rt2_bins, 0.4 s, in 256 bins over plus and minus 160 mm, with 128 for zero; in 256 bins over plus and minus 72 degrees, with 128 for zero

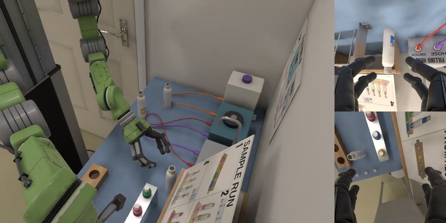R 539 -417 276, 5 3 -100, 97 -22 4, 126, tips 18 -74 147, 18 74 147, -18 74 147, -18 -74 147. L 494 -60 136, 79 -20 -58, 25 97 0, 56, tips 19 36 146, 18 -36 147, -18 -35 147, -18 36 147. Base. Camera 710 -512 867, -27 65 -71, 91 41 3

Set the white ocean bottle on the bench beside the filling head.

0 128 128 128 128 128 128 0 128 128 128 128 128 128 128 128 128 128 128 128 133 125 122 128 127 128 142 128 128 128 128 128 128 128 128 128 128 128 128 128 128 128
